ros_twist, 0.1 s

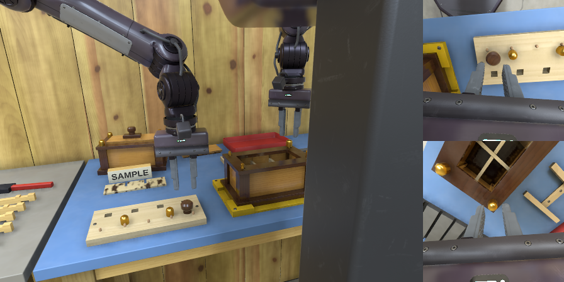R 410 -94 148, 0 0 -100, 59 81 0, 27. L 249 201 90, 0 0 -100, -2 100 0, 27. Base. Camera -297 173 351, 95 -6 -29, -8 -100 -4

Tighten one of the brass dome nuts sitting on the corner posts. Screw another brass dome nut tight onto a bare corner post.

right_twist: {linear: {x: -0.002, y: 0.004, z: 0.001}, angular: {x: 0.00, y: 0.00, z: 0.00}}
right_gripper: {position: 0.027}
left_twist: {linear: {x: -0.021, y: 0.107, z: -0.069}, angular: {x: -0.01, y: 0.01, z: 0.23}}
left_gripper: {position: 0.027}
cmd_vel: {linear: {x: 0.000, y: 0.000}, angular: {z: 0.00}}
